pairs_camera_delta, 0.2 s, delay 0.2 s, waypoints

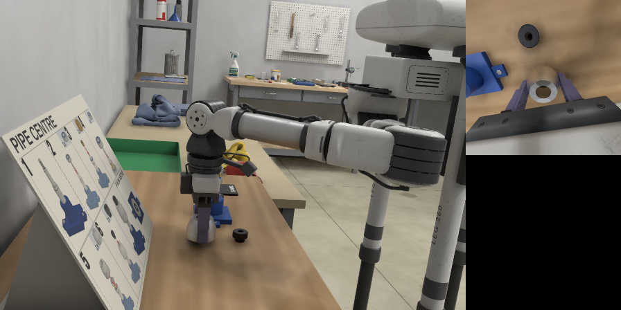R -63 147 952, -7 97 23, 15 24 -96, 58. Base. Camera 386, 8 -97 -23

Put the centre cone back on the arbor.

position x=+4 y=-42 z=-10 rotation rx=-0.2 ry=-0.2 rz=+0.1 grip=-10 | base forward=-1 left=+0 turn_left=+0.0
